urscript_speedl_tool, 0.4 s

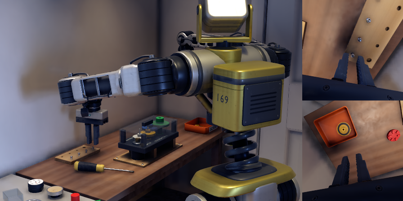R 147 413 1942, 0 100 0, -69 0 -73, 16. L -218 554 1645, 0 100 0, -92 0 39, 18. Base. Camera 600, 0 24 97, 100 0 0

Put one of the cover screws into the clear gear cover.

speedl(in_tool([0.000, 0.000, 0.000, 0.00, 0.00, 0.00]), a=5) # right
rq_move(219) # right
speedl(in_tool([-0.002, -0.002, 0.038, 0.00, 0.00, 0.00]), a=5) # left
rq_move(212) # left
set_base([0.000, 0.000, 0.000])
